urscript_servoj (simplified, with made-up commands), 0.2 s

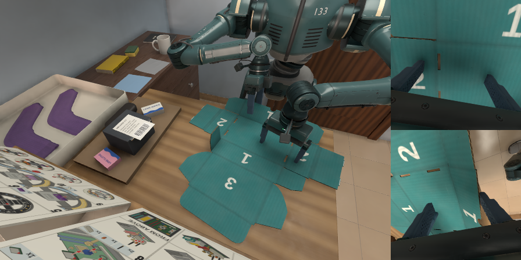R joints 72 32 -75 132 -115 98 14, 351 -58 58, 29 12 -95, -95 18 -26, 81. L joints 84 22 -90 88 -96 87 -133, 481 57 15, 1 0 -100, -34 -94 0, 110. Torso joints 361. Base. Camera 934 -7 526, -61 -32 -73, -41 91 -5
right: servoj([1.2604, 0.5529, -1.3163, 2.3007, -2.0150, 1.7147, 0.2376])
right: rq_move(67)
left: servoj([1.4625, 0.3791, -1.5652, 1.5390, -1.6781, 1.5257, -2.3238])
left: rq_move(1)
set_torso([0.361])
set_base([0.000, 0.000, 0.0000])

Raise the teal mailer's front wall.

right: servoj([1.2845, 0.5880, -1.3156, 2.3291, -2.1076, 1.6907, 0.2075])
right: rq_move(70)
left: servoj([1.4417, 0.3623, -1.6010, 1.5200, -1.7114, 1.5181, -2.3248])
left: rq_move(0)
set_torso([0.359])
set_base([0.000, 0.000, 0.0005])
